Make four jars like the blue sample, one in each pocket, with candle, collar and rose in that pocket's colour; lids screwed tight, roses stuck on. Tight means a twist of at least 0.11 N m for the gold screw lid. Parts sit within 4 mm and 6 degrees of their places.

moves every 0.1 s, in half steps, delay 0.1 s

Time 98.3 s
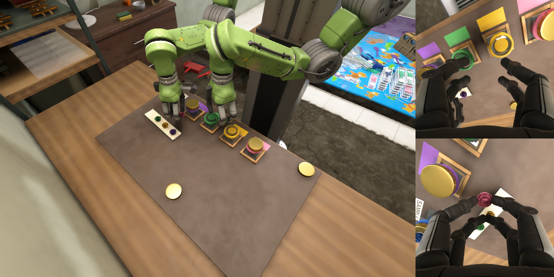C555 R471629367499600500492500400020t519483646i518518646m482507646r482496646e508579434 L510619351499600500545501411051t519534647i518467646m482466647r482533647e579583374

R576488460501474499500 L563482405500482497500
R577488461500474497500 L563488402499480499500
R577490461499474499500 L564490400499480499500
R577490461499474499500 L564494403499480499500
R576492460499474499500 L564496403497480497500
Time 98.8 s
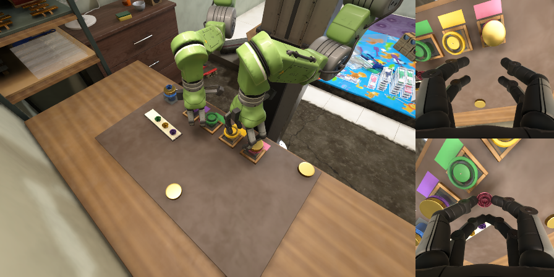C555 R489627357499600500514500401020t519483646i518518646m482507646r482496646e509578430 L525616328499600501559502419051t519534647i518467646m482466647r482533647e581580373

R575492461499474499500 L563498402497482497500
R576494462499472499500 L563498402499482499500
R577494461499472499500 L563500402499480499500
R577494461500474500500 L564502400499480499500
R576496460500474500500 L565504402499480499500
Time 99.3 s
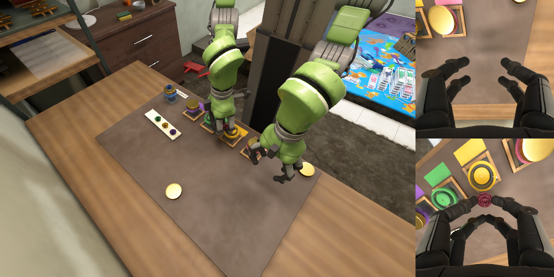C555 R509625346499600500537500407020t519483646i518518646m482507646r482496646e512577422 L540616302500600501572501431051t519534647i518467646m482466647r482533647e578579363

R576498462500474497500 L564506403497480500500
R576500462500474497500 L563508402496482499500
R573502462499474499500 L563510402499482499500
R562506468499474499500 L563512405499480499500
R549508475499476499500 L560512407499480499500
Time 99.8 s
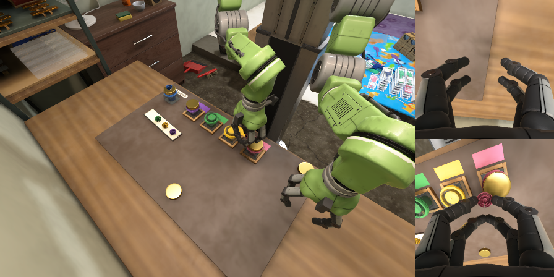C555 R530626335500600501560501420020t519483646i518518646m482507646r482496646e517574411 L558619273499600501584501446051t519534647i518467646m482466647r482533647e578577347

R528506488499486499500 L551514419499480499500
L542514437497482500500
L524508467496488499500
hold
hold
